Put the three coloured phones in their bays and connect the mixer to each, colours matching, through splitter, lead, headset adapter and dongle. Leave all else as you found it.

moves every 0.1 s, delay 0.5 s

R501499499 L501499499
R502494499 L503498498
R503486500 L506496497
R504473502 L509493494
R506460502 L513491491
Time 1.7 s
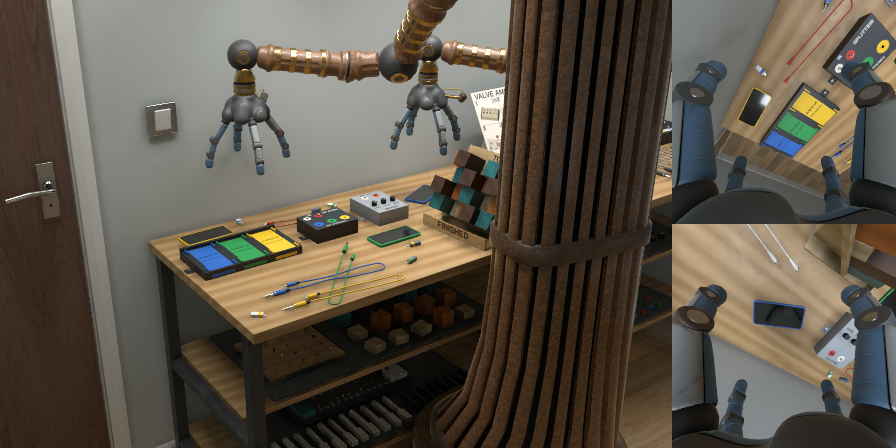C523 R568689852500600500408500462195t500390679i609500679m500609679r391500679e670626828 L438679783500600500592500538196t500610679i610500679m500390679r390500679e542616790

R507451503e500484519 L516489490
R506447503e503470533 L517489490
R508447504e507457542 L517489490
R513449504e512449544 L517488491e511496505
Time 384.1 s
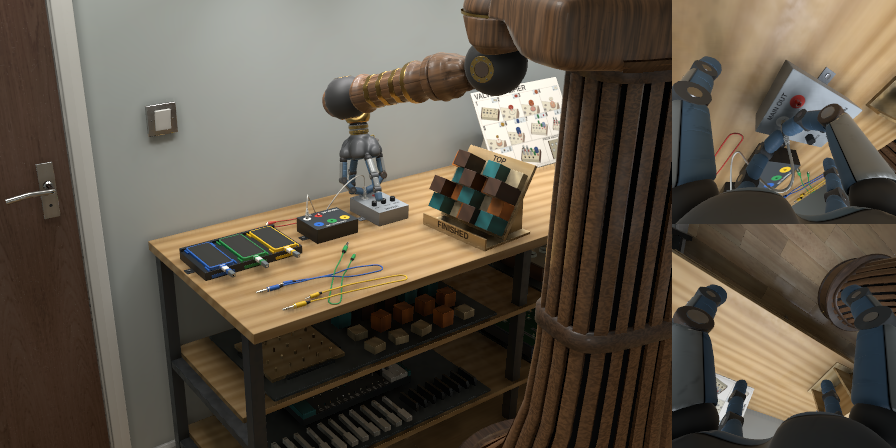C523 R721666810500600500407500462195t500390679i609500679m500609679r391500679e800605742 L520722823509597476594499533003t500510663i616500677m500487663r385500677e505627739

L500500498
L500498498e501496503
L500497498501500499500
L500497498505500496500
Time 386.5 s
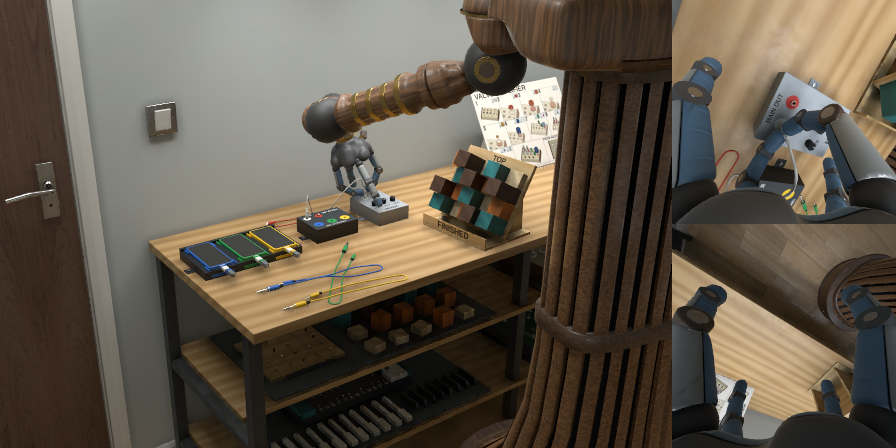C523 R721666810500600500407500462195t500390679i609500679m500609679r391500679e800605742 L521721823533594501589468531003t500510663i615500677m499488663r386500678e494636719

L499502498499500501500e503498506
Lt500491492m501512492e504502504
L500502498500500500500t500489491m501514490
Lt500488490m501516489
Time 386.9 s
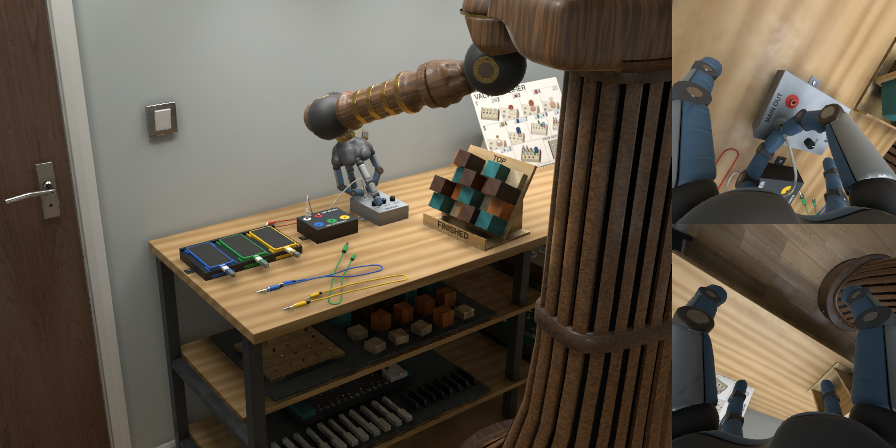C523 R721666810500600500407500462195t500390679i609500679m500609679r391500679e800605742 L521722823531595496591472531003t500510663i615500677m499488663r386500678e496634723

Lt500486488m501518486
Lt500485487m501520484
Lt500484486m501522482
L499502498
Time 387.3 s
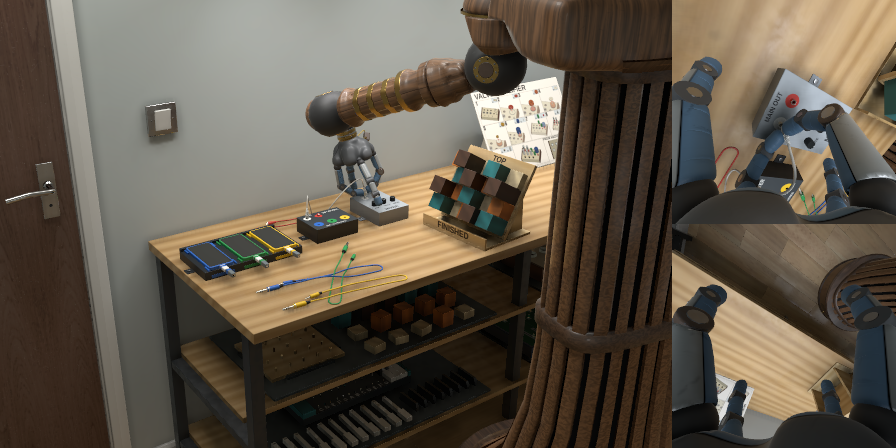C523 R721666810500600500407500462195t500390679i609500679m500609679r391500679e800605742 L521722822529595494591474532003t500510663i615500677m500488663r385500677e496633724

L498502497
L498502496
L497502496
L497502495
L497502495
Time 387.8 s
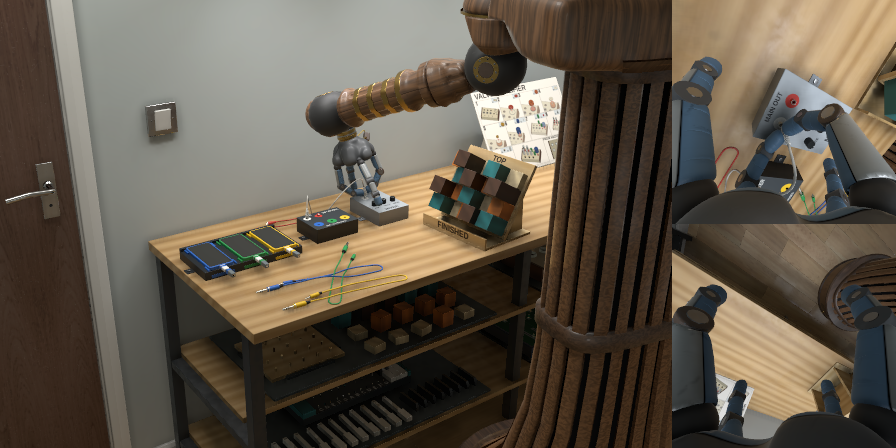C523 R721666810500600500407500462195t500390679i609500679m500609679r391500679e800605742 L521722822529595494591474532003t500510663i615500677m500488663r385500677e496633724

hold
hold
Lt500487489i499500501m501518487r501500501
Lt500491492i497500501m501512492r503500502
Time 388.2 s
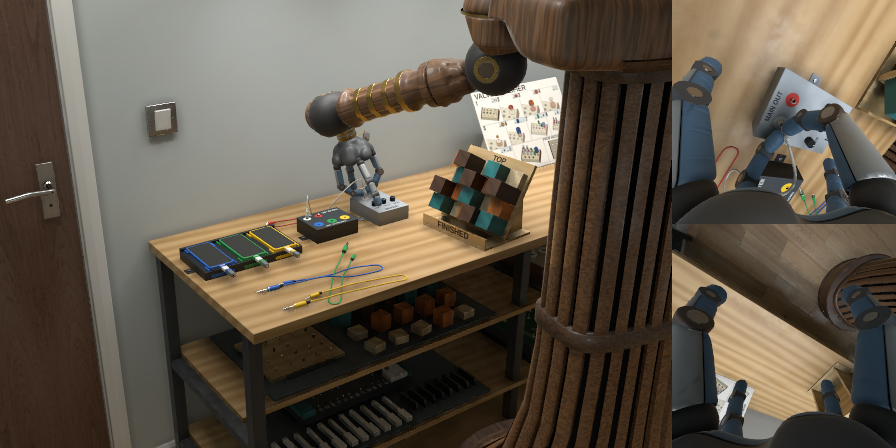C523 R722666810500600500407500462195t500390679i609500679m500609679r391500679e800605742 L520722822529595494591474532003t500510663i615500677m500488663r385500677e496633724

Lt500492493i498500501m501510493r502500501
L499499498i499500500r501500500
L499498498i502500499r499500499
L499495499
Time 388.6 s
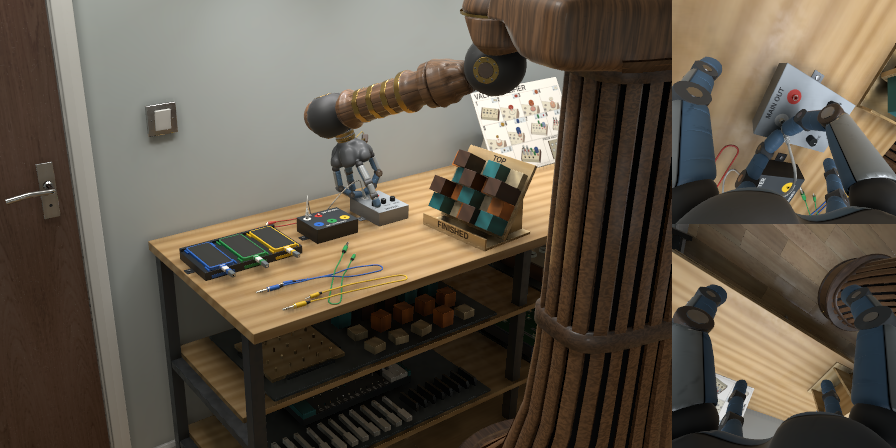C523 R721666811500600500407500462195t500390679i609500679m500609679r391500679e800605742 L520723821529595494591474532003t500510663i615500677m500488663r385500677e495634723

L501495500503499500500
L503498502506498502500e495500491
L503500502506499502500
hold
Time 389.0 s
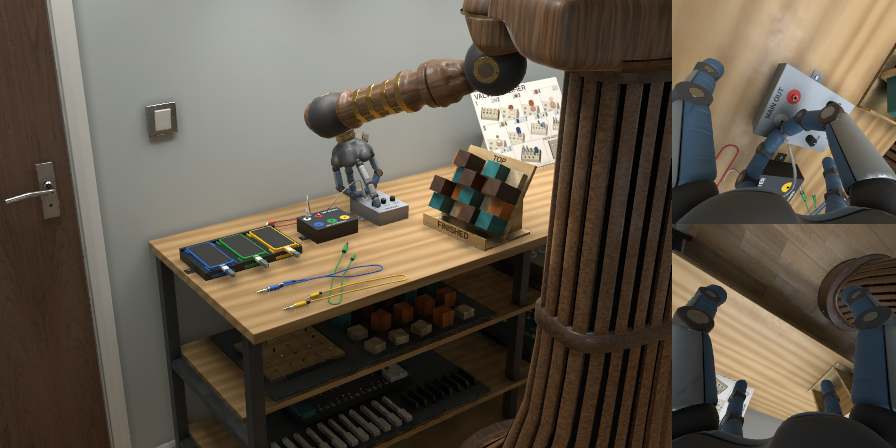C523 R721666810500600500407500462195t500390679i609500679m500609679r391500679e800605742 L520723821529595494591474532003t500510663i613500678m500488663r387500678e495634723

L500500499501500500500
hold
hold
hold
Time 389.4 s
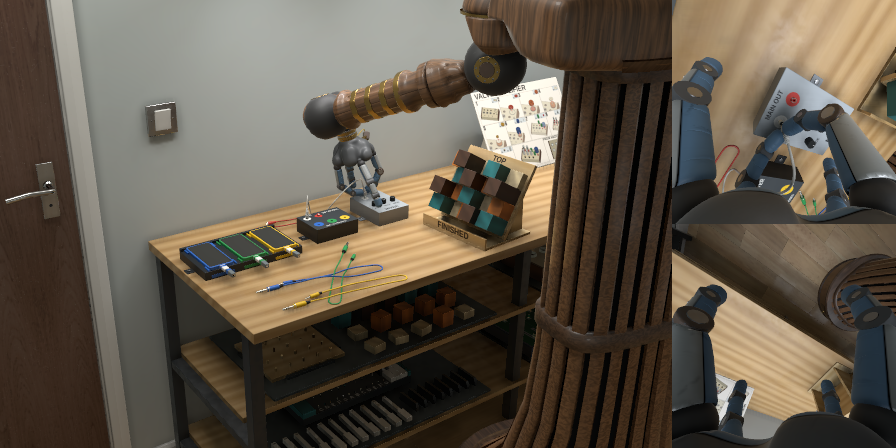C523 R721666810500600500407500462195t500390679i609500679m500609679r391500679e800605742 L521721822527596500591474532003t500510663i614500677m500488663r386500677e494633720

hold
hold
L499500499
L498501500
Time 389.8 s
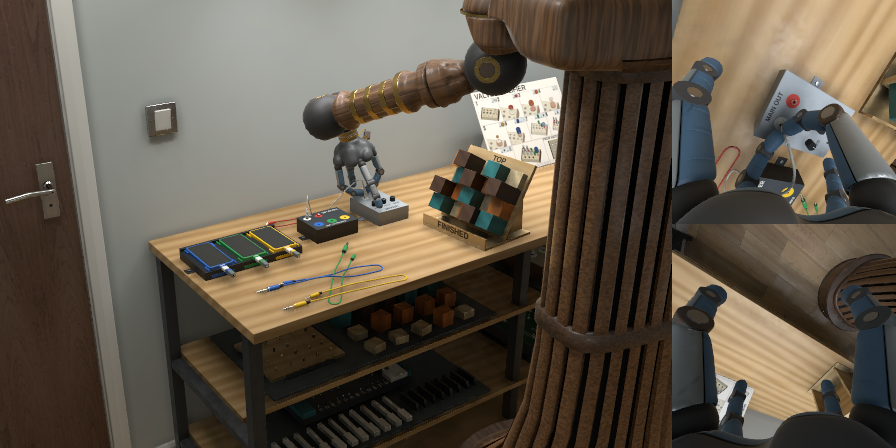C523 R721666810500600500407500462195t500390679i609500679m500609679r391500679e800605742 L521722822527596501591474531003t500510663i614500677m500488663r386500677e493634719

L498502499
L499502499
Lt500490492i501500500m501513492r499500500
Lt500489490m501515489
Lt500487489m501517487
Lt500486488m501519485
Lt500484486m501522482
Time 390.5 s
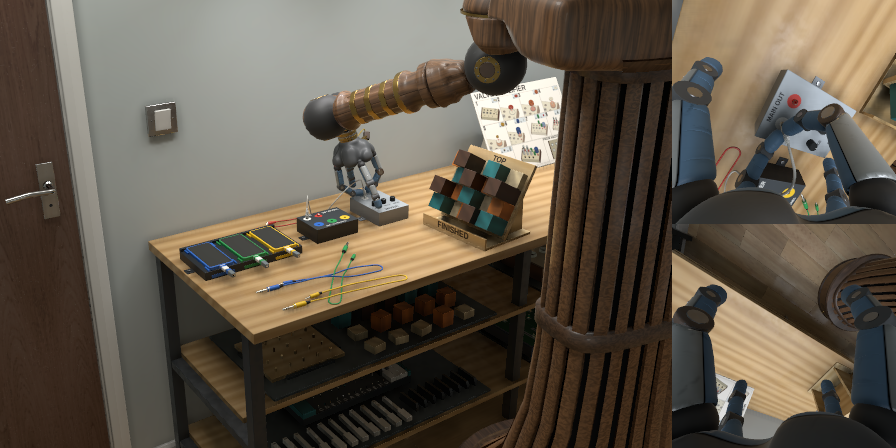C523 R721666810500600500407500462195t500390679i609500679m500609679r391500679e800605742 L520722823527596502591474531003t500510663i614500677m500488663r386500677e493634719

L499501497
hold
L498501496
L498501496
L498501496
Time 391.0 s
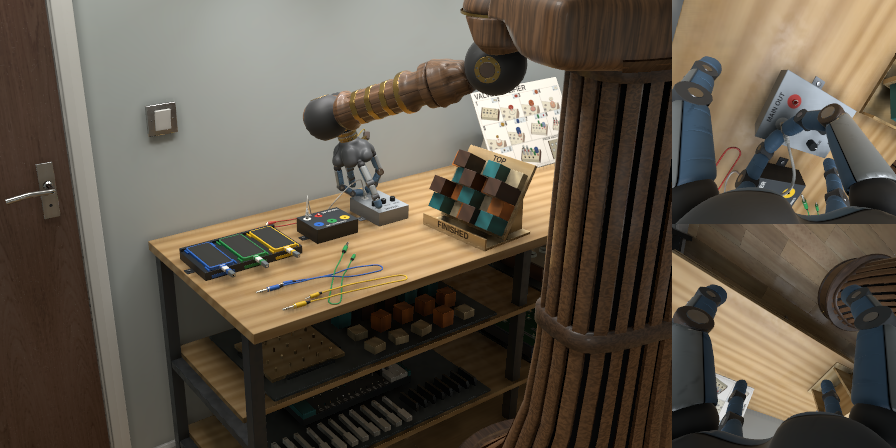C523 R721666810500600500407500462195t500390679i609500679m500609679r391500679e800605742 L520722823527596502591474531003t500510663i616500677m500488663r384500677e493634719

L498500496m497522482
hold
hold
hold
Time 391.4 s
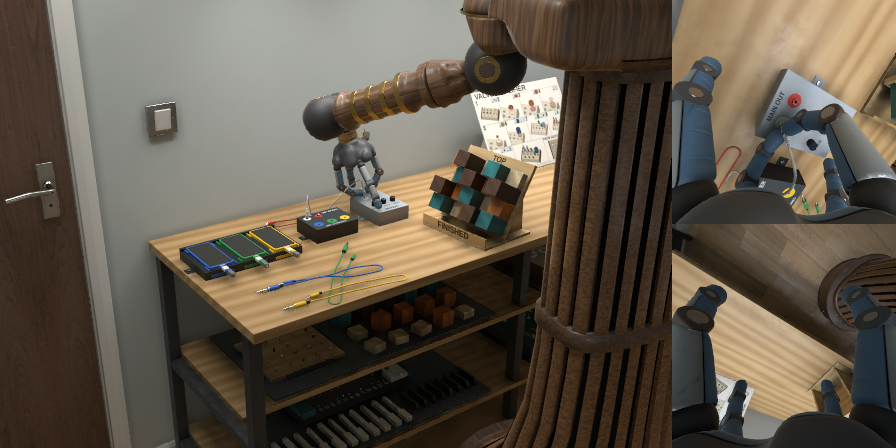C523 R721666811500600500407500462195t500390679i609500679m500609679r391500679e800605742 L520722822527596502591474531003t500510663i616500677m501488663r384500677e493634719

L498501497496500503500
L499501498492501505500
L499501500491501506500
L499501501491501506500
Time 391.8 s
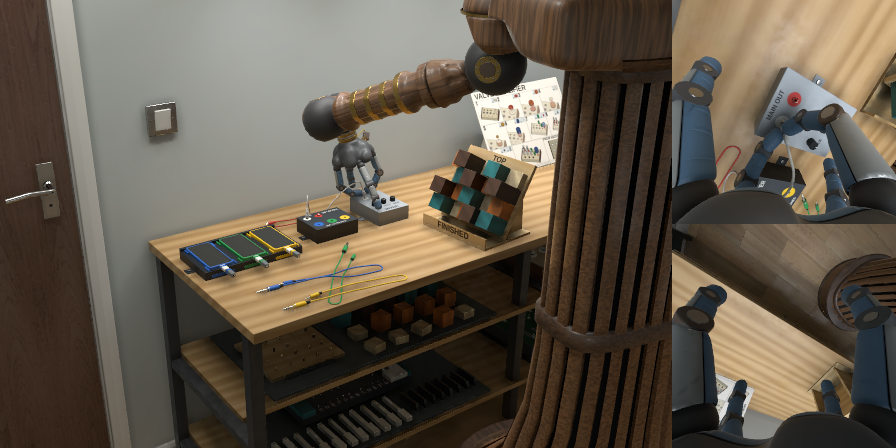C523 R722666811500600500407500462195t500390679i609500679m500609679r391500679e800605742 L520722822527596502591473531003t500510663i616500677m503488663r384500677e493634718

L499501501490501506500
L499502501490500507500
L500503501491500507500
L500503502491501506500
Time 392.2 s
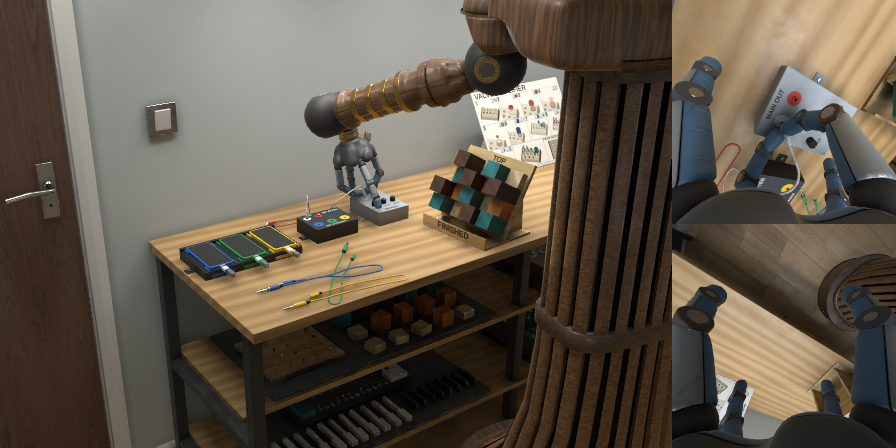C523 R722666810500600500407500462195t500390679i609500679m500609679r391500679e800605742 L520722822524597496592478532003t500510663i616500677m502488664r384500677e494632722

Lm497522481
L499503500498500502500
hold
hold
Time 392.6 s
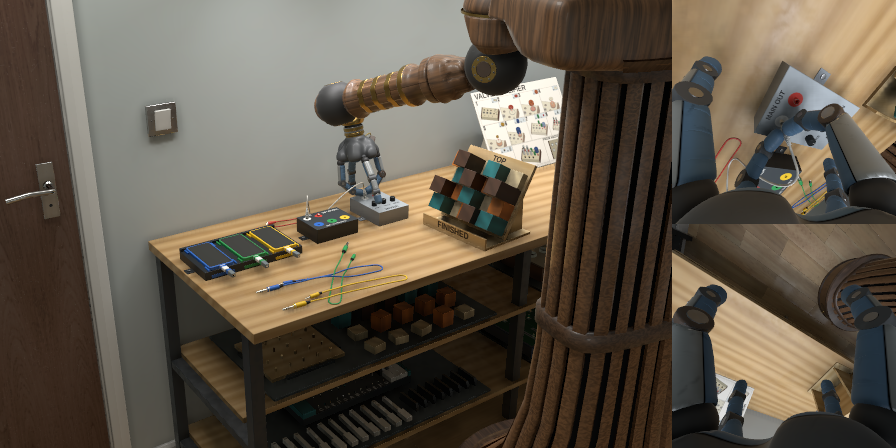C523 R721666810500600500407500462195t500390679i609500679m500609679r391500679e800605742 L520722822515597482594491533003t500510663i616500677m501488664r384500677e501629733

Lm500523480
hold
hold
hold
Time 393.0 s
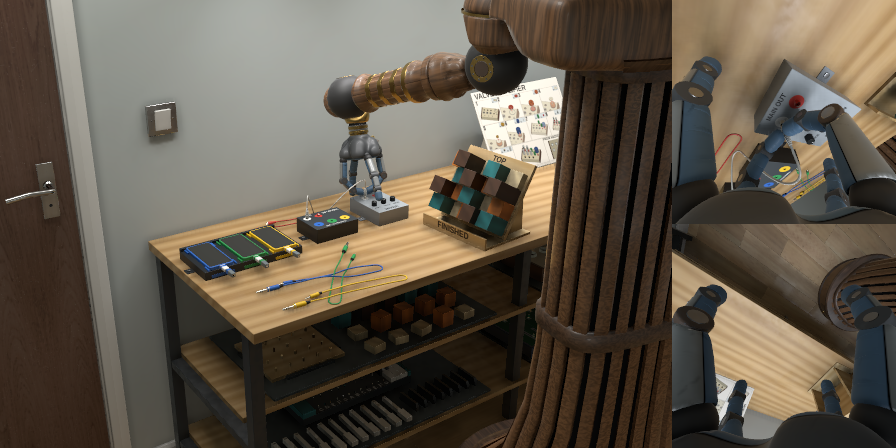C523 R721666811500600500407500462195t500390679i609500679m500609679r391500679e800605742 L521722823510596474595499533003t500510663i616500677m499488664r384500677e507627740

hold
Lt500485487m502523479
hold
hold
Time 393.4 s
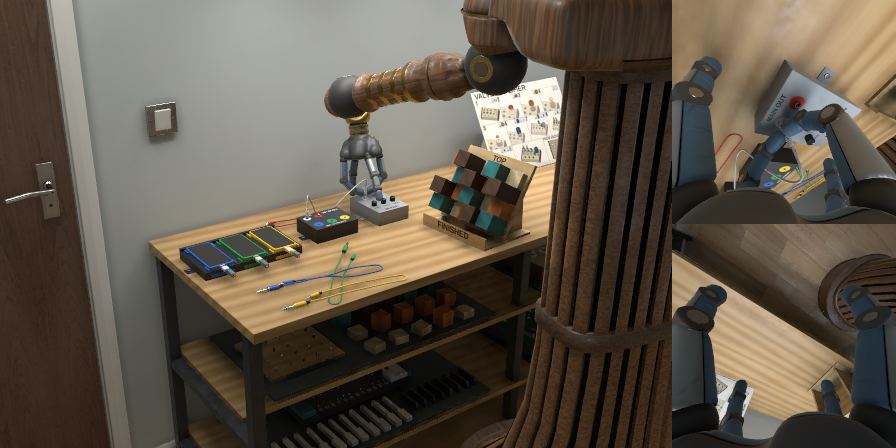C523 R721666810500600500407500462195t500390679i609500679m500609679r391500679e800605742 L521723823510596474595500533003t500510662i616500677m498488664r384500677e507627741

L499501498
L499500498
L500497498
L501494500501501500500e500495503
L504492505502505500500e504494508
L508492512503512500500e511494513
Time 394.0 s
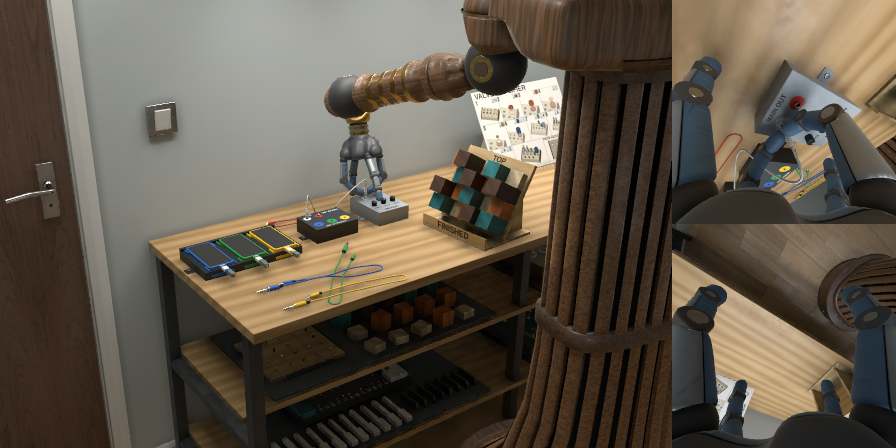C523 R721666810500600500407500462195t500390679i609500679m500609679r391500679e800605742 L521723823509596474595500533003t500510662i616500677m498488664r384500677e507627741

L515494522505521500500e518492520
L519497529506527500500
L520498532506529501500
L519499530507528501500
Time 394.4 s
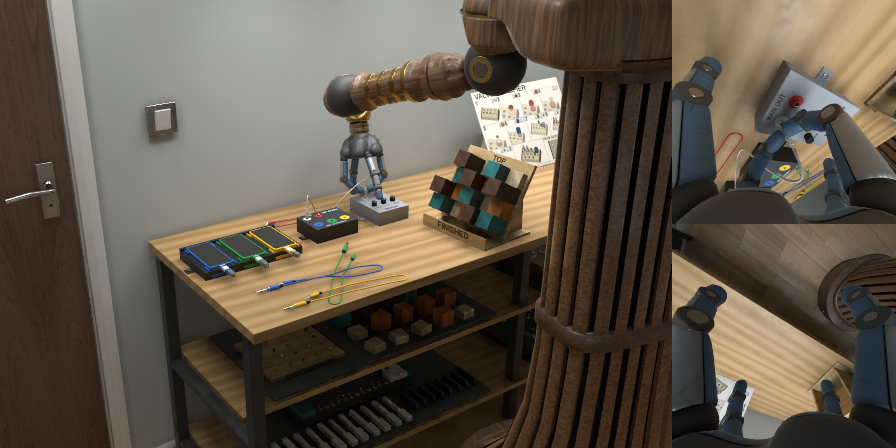C523 R721666811500600500407500462195t500390679i609500679m500609679r391500679e800605742 L521721823509596474595499531003t500510663i616500677m498488664r384500677e506626740

L514505522506521500500t500485488m503524478
L507511512503513500500
L502515504
L500515499501501500500
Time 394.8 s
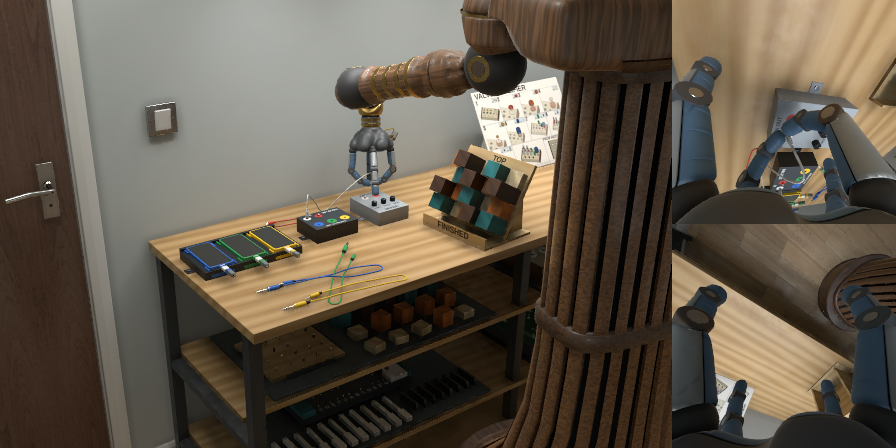C523 R721666811500600500407500462195t500390679i609500679m500609679r391500679e800605742 L528719835501598479600498497003t500510663i616500677m498488664r384500677e513623747

L500511498
L500506498t500484486m499523479
hold
L500501498501500500500
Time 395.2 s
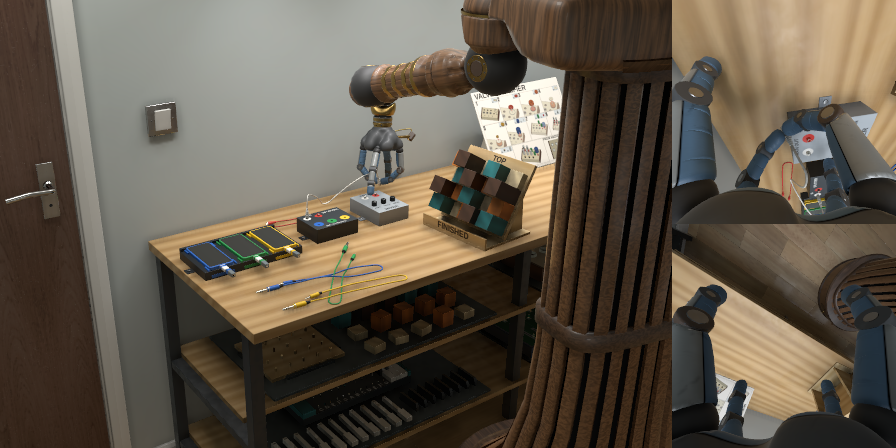C523 R721666810500600500407500462195t500390679i609500679m500609679r391500679e800605742 L533723844496599485595499469002t500510664i616500677m501488664r384500677e522623754

hold
L499500498
hold
hold
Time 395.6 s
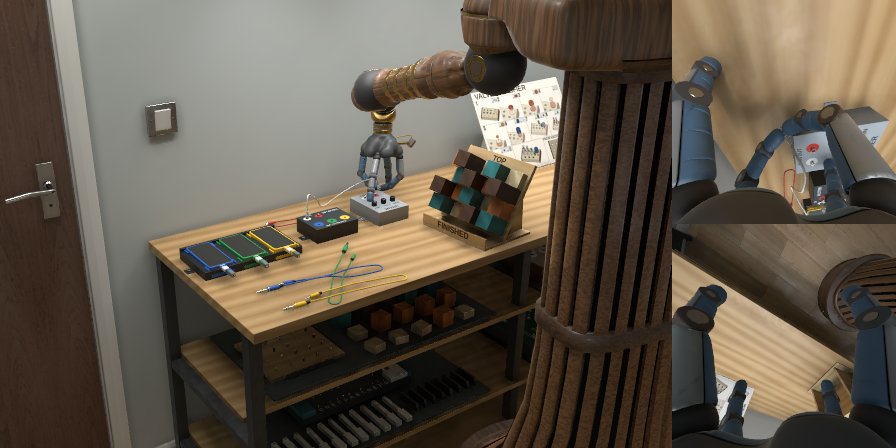C523 R721666810500600500407500462195t500390679i609500679m500609679r391500679e800605742 L533727844496599486595499469002t500510664i616500677m501488663r384500677e524626754

hold
L500500498501500500500
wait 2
L499500498t500486487m498521482
L498500498t500489491i499500500m498516487r502500501
L498502497t500492493m498512491
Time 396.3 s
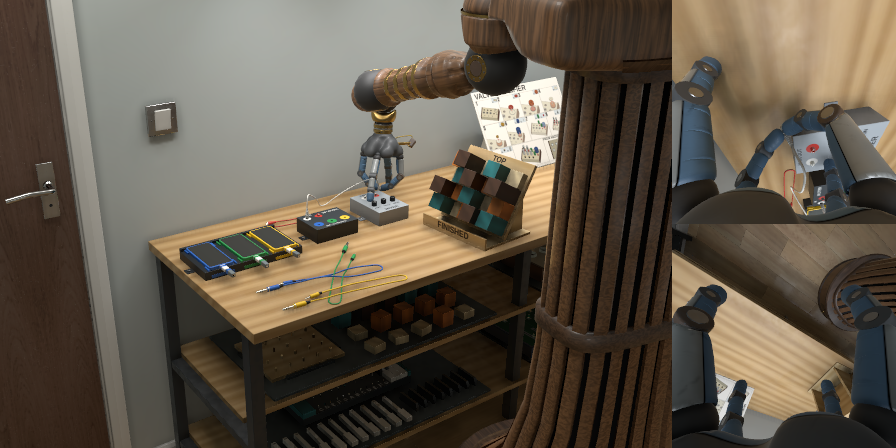C523 R721666810500600500407500462195t500390679i609500679m500609679r391500679e800605742 L533727844496599486595500469002t500510664i616500677m501488663r383500676e524626754

L498503496t500494494m498509492e500500500
L498504496t500495495m498508494
L498505496t500496496i501500500m498506495r501499500
L498505495t500496497i503500499m500505496r499499499
L498506494t500497498i506500497m500504497r496500498
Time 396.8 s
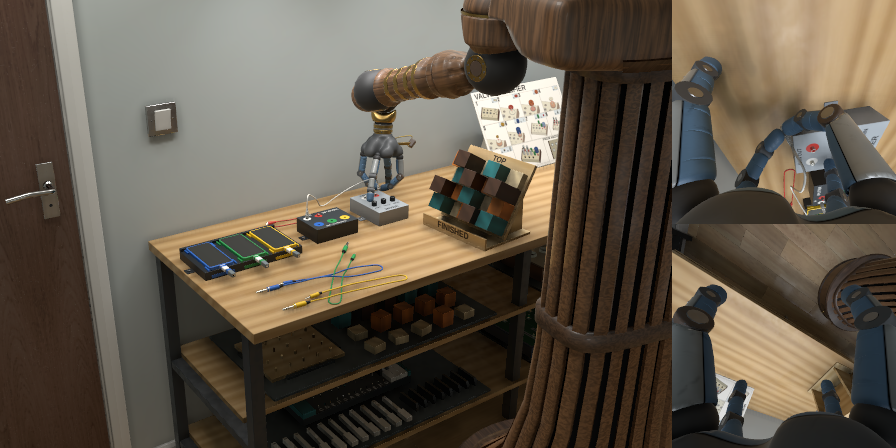C523 R721666810500600500407500462195t500390679i609500679m500609679r391500679e800605742 L533727843495599486595500469002t500510664i615500677m501488663r384501677e524626754

L497505493i508500496r493500497
L498504493i510500495m499504497r493500497
Li509500495m498504497r493500497
Lt500499499i508500496r494500497
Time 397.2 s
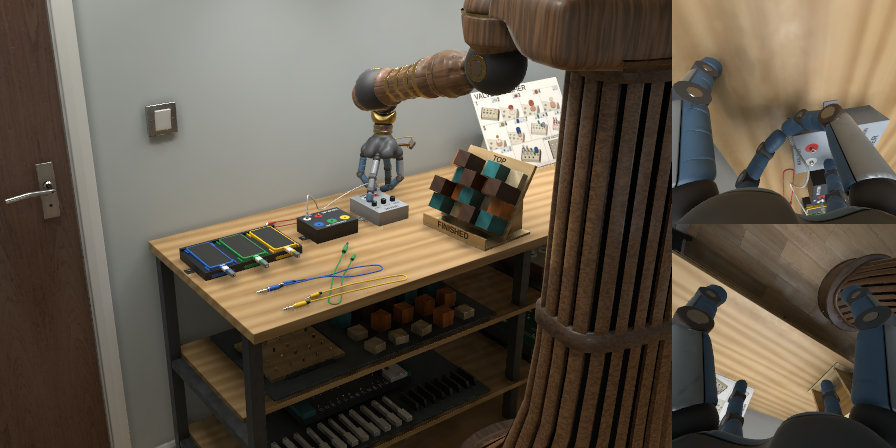C523 R722666810500600500407500462195t500390679i609500679m500609679r391500679e800605742 L533728843495599484595500469003t500510663i615500677m500488663r383500676e524626754

Li506500496r496500497
Li505500497r497500498
Li504500497r497500498
Lr497500498
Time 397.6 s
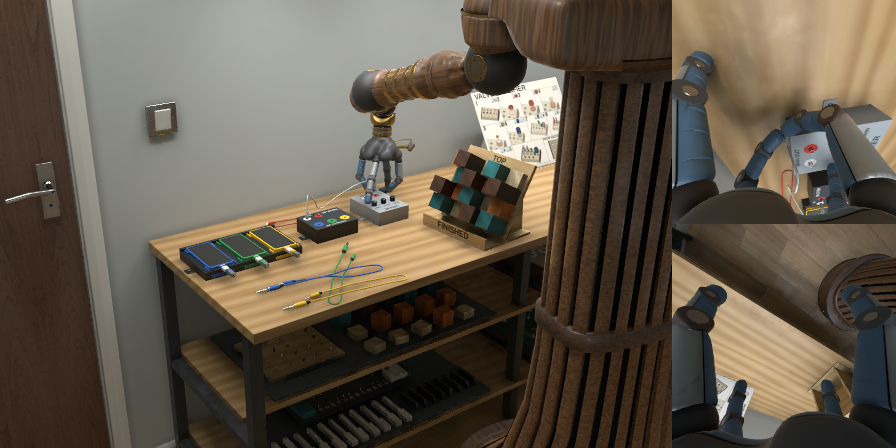C523 R721666811500600500407500462195t500390679i609500679m500609679r391500679e800605742 L532729841495599485595500469003t500509663i625500673m502487664r373500671e522627753

Li503500498m497504497
Lr498500499
L500500498
Lr499500499
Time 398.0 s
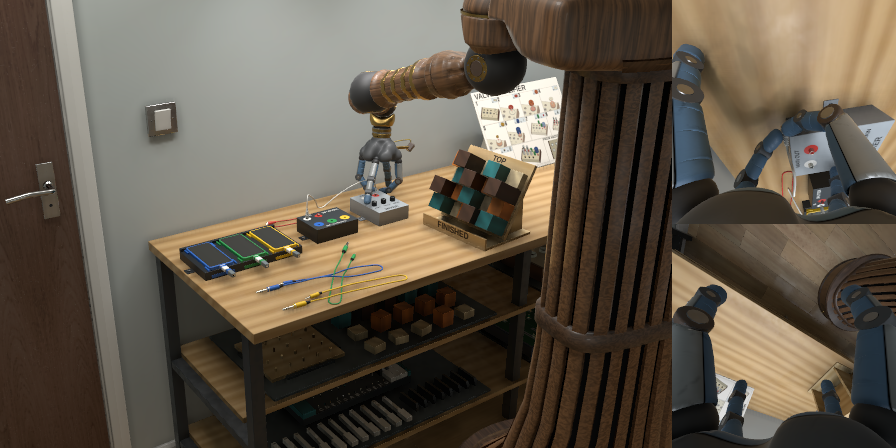C523 R721666811500600500407500462195t500390679i609500679m500609679r391500679e800605742 L532730841495599486595500469003t500509663i632500668m502487664r368500668e521627752

hold
hold
L501500497
hold
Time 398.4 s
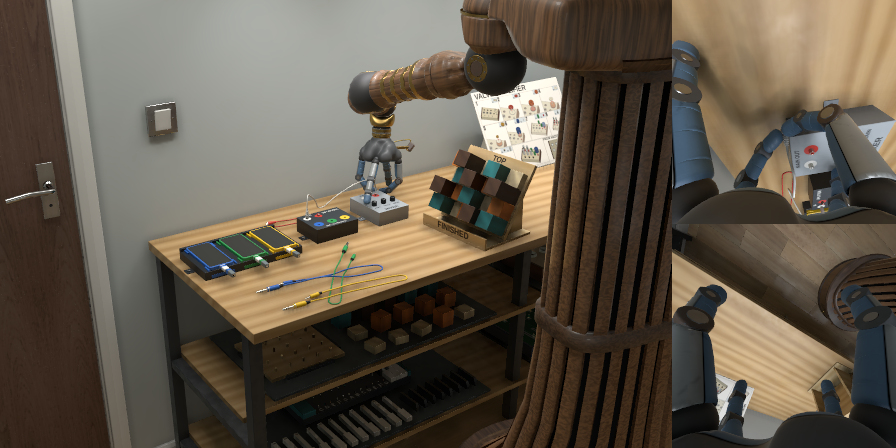C523 R721666811500600500407500462195t500390679i609500679m500609679r391500679e800605742 L532730841496599486595500469003t500509662i635500666m502487664r364500666e521627752

L501500496
L501500495i501500499
hold
hold
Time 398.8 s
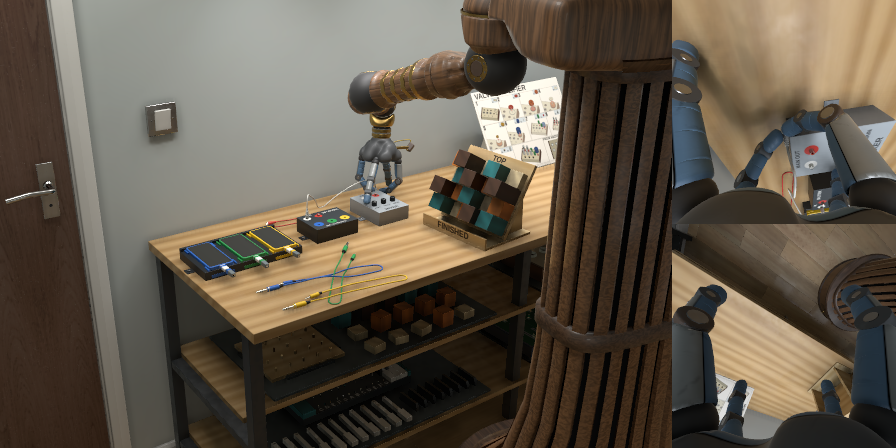C523 R721666810500600500407500462195t500390679i609500679m500609679r391500679e800605742 L532730841496599486595500469003t500509662i636500666m502487664r364500666e521627752

hold
Lr499500499
L502500495t500500501i501500500m497504498r498500499
Li502500499
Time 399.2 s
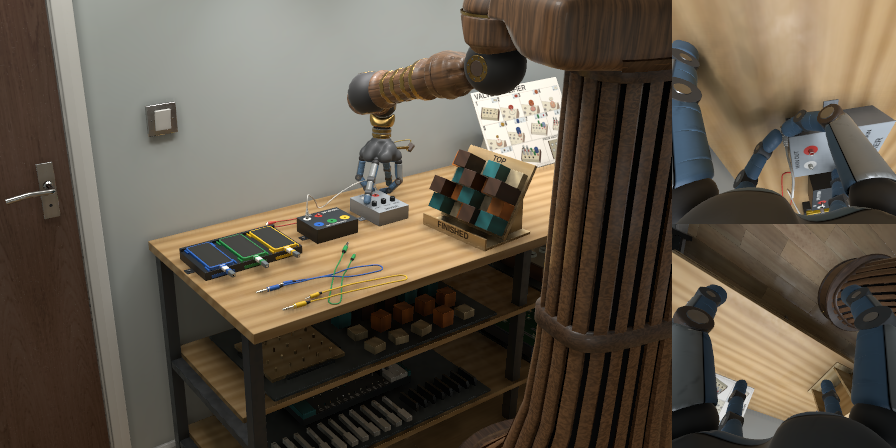C523 R721666811500600500407500462195t500390679i609500679m500609679r391500679e800605742 L532730841496599486595500469004t500509662i636500665m502486664r364500665e520627751

L501500495i502500499r498500499
Li501500499r499500499
L500501495t500500499i501500499r498500499
Li501500499
Li502500498r498500499
L500499498r499500499
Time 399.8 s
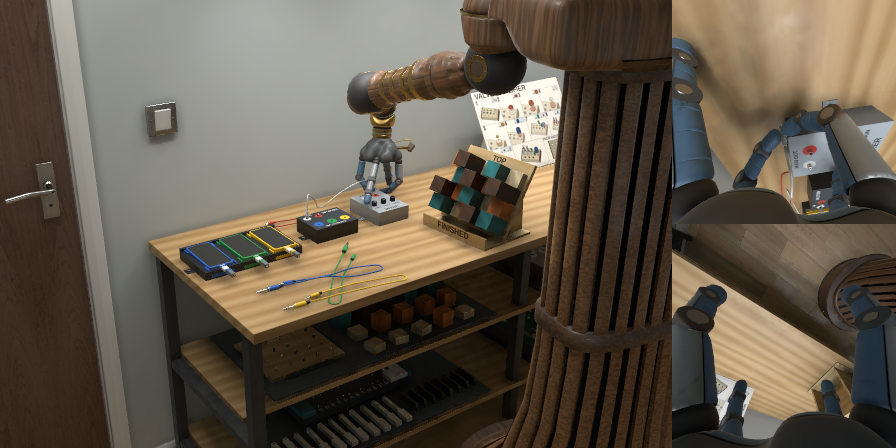C523 R721666811500600500407500462195t500390679i609500679m500609679r391500679e800605742 L532730840496599487595500469005t500509663i638500664m503485664r362500664e520627751

Lr498500498
hold
hold
hold
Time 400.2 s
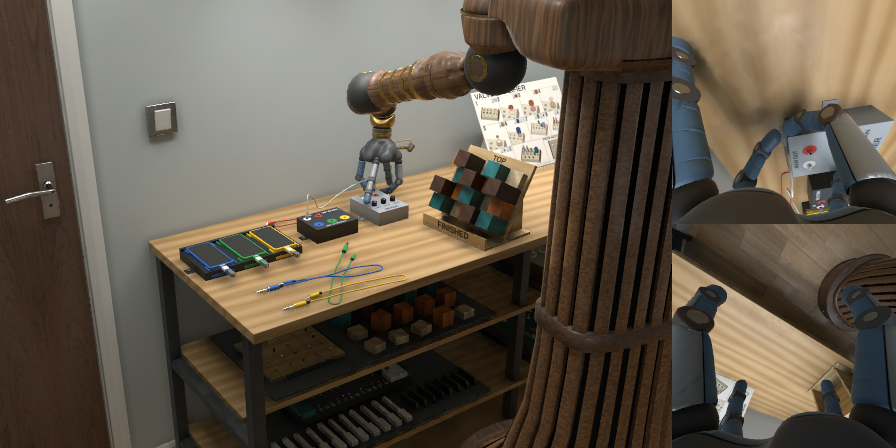C523 R721666811500600500407500462195t500390679i609500679m500609679r391500679e800605742 L532730840496599487595500469006t500510663i639500663m503485664r360500663e519627751

L502500496
L503500495
Li499500501
L502500495
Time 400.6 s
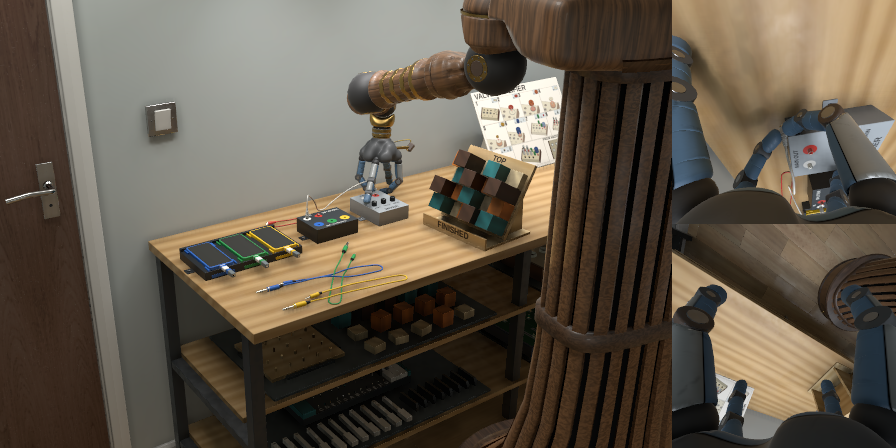C523 R721666811500600500407500462195t500390679i609500679m500609679r391500679e800605742 L532730840496599486595500469006t500510663i641500662m502485665r361500664e520627751

Lr497500497
Li499500501
hold
hold
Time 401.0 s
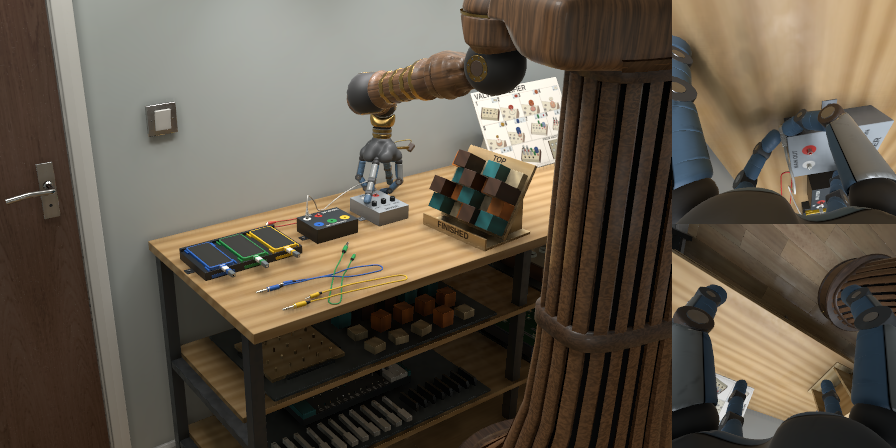C523 R721666811500600500407500462195t500390679i609500679m500609679r391500679e800605742 L532730840496599487595500469007t500510663i641500662m503484665r361500664e520627751

L500500497i498500502m496509495r496500497
L499500498i496500503r497500497
L499500499t500498499i495500503m496509494r498500498
Li497500502m496508495
Li497500502r505500503
L500500498i497500502r506500504
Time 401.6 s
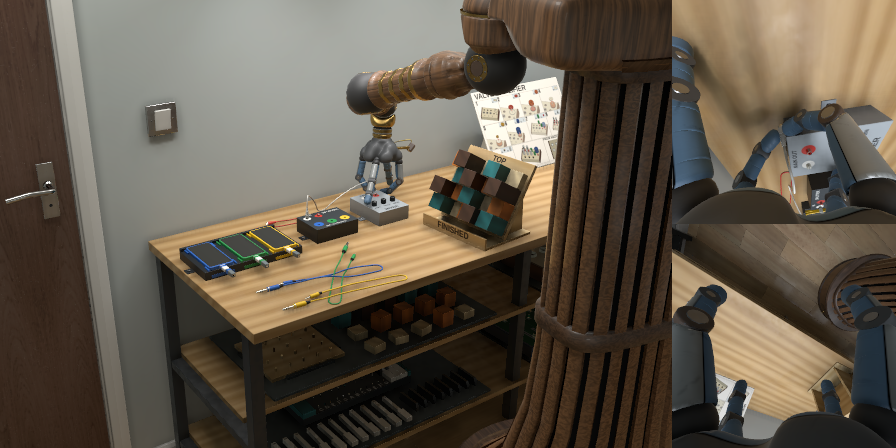C523 R721666811500600500407500462195t500390679i609500679m500609679r391500679e800605742 L532730840496599487595500469008t500510663i639500663m503483665r363500665e519627751

L501500498r506500504
hold
L501499498
hold
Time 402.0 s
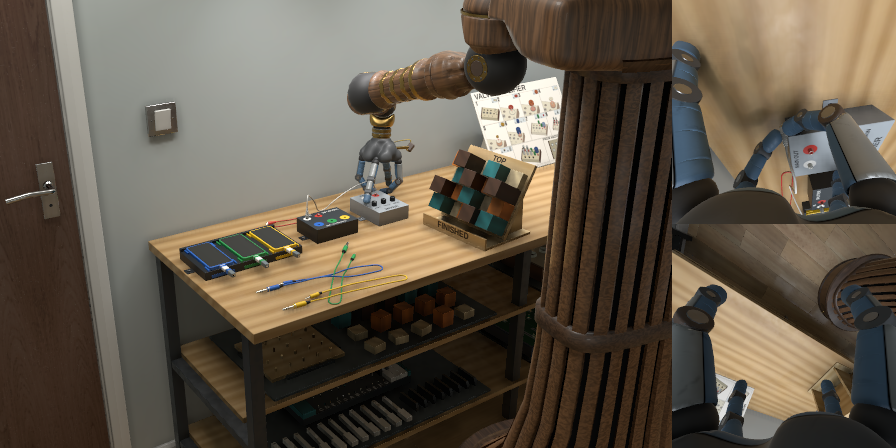C523 R721666810500600500407500462195t500390679i609500679m500609679r391500679e800605742 L532730841496599486595500469006t500510663i635500666m502485664r361500664e520627751

hold
hold
Lt501497498i499500501m497510493r503500502
Lt501495496i494500504m497513490r507500505
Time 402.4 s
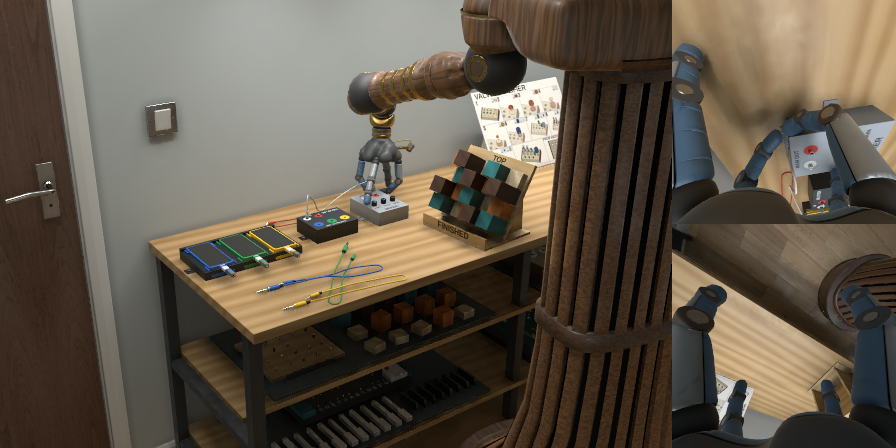C523 R721666811500600500407500462195t500390679i609500679m500609679r391500679e800605742 L532730841496599486595500469005t500510663i632500668m501486664r366500667e520627751

Li492500505m497513490r508500505
L500500498i492500505r508500505
L501500499i493500504m496512492r508500505
Li494500503r508500505
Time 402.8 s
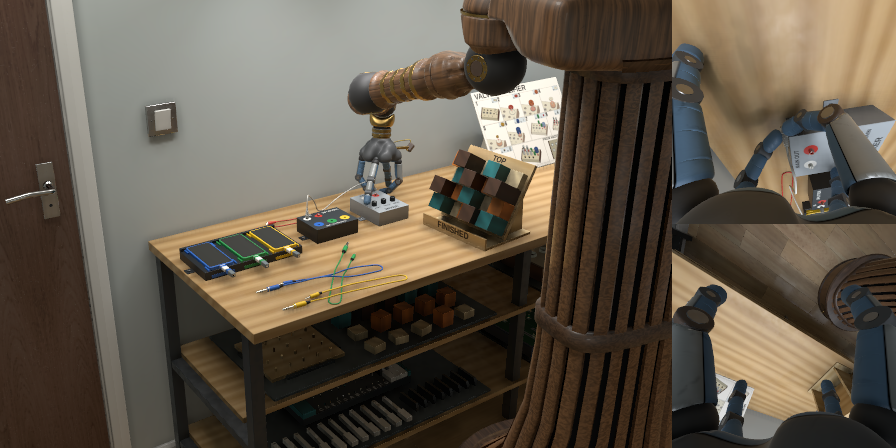C523 R721666811500600500407500462195t500390679i609500679m500609679r391500679e800605742 L532730841496599486595500469005t500510663i632500668m501486664r367500667e521627751

L501500499r508500505
L501500499t501496497i496500502m496512491r508500505
L501500499i495500502r508500505
L501500500
